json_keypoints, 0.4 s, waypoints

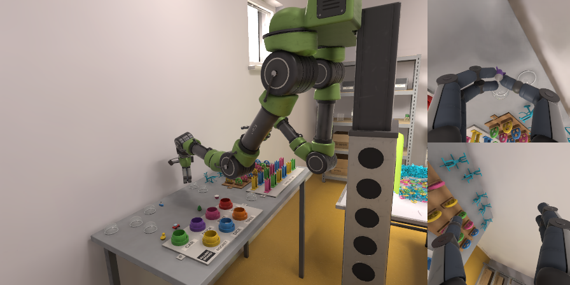R 515 -356 223, 86 -27 -43, 42 -13 90, 126, tips 0 -75 146, 12 74 147, -12 74 147. L 681 18 67, 1 0 -100, 73 -69 1, 3, tips 0 10 129, 12 -12 131, -12 -7 130. Base. Camera -166 953 532, 57 -80 -21, -82 -57 -6
{"right": {"points": [412.0, -323.8, 275.5, 485.0, -346.6, 157.6, 545.7, -364.9, 289.2], "thumb": [0.0, -74.8, 145.6], "index": [11.5, 73.7, 146.7], "middle": [-11.5, 73.7, 146.7]}, "left": {"points": [679.7, 18.4, 186.7, 689.1, 10.3, 66.8, 672.5, 26.0, 66.6], "thumb": [0.0, 10.5, 129.3], "index": [11.5, -12.0, 131.2], "middle": [-11.5, -7.0, 130.0]}, "base": [0.0, 0.0, 0.000]}

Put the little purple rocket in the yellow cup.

{"right": {"points": [412.1, -323.3, 275.7, 484.9, -346.2, 157.8, 545.7, -364.4, 289.4], "index": [11.5, 73.6, 146.8], "middle": [-11.5, 73.6, 146.8]}, "left": {"points": [554.5, 119.3, 190.7, 561.2, 112.2, 70.7, 547.2, 126.5, 70.7], "thumb": [0.0, 8.3, 128.4], "index": [11.5, -8.5, 129.8], "middle": [-11.5, -7.1, 129.9]}, "base": [0.0, 0.1, 0.000]}
